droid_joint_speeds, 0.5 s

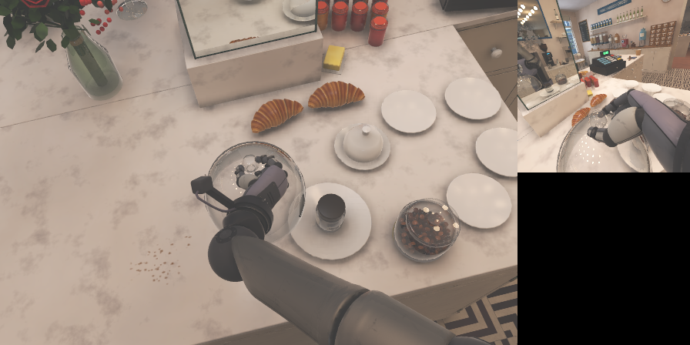R joints 155 -4 -5 97 108 55 1, 568 -330 256, 73 -40 -55, -48 -88 0, 13, tips 13 20 104, 13 54 105, 5 38 53, -9 36 47. Torso joints 741. Camera 327 -72 847, 33 -37 -87, -84 -54 -9

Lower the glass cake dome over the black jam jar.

[0.09, 0.00, -0.18, 0.22, 0.23, 0.34, 0.21, 1.00, 0.000, 0.000, 0.000, 0.000, 0.000, 0.000, 0.000, 0.000, 0.000, 0.000, 0.000, 0.000, -0.001]
